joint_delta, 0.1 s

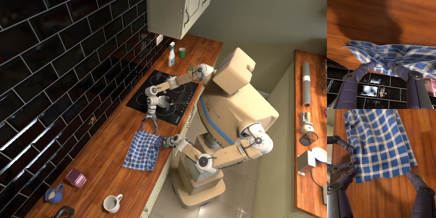R joints 32 36 -29 87 -76 -28 157, 439 -243 989, 27 40 -88, 63 -76 -15, 110, tips 0 -63 146, 0 63 147. L joints 49 -5 -99 67 -9 -39 -1, 417 -130 948, 52 -49 -70, 56 81 -16, 23, tips 0 20 146, 0 -19 147. Torso joints 700. Camera 625 515 2165, -24 -60 -77, -94 34 3

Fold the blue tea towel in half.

R500500500500500500500499t500500500i500501500 L501499502500497499500500t500500500i500500500
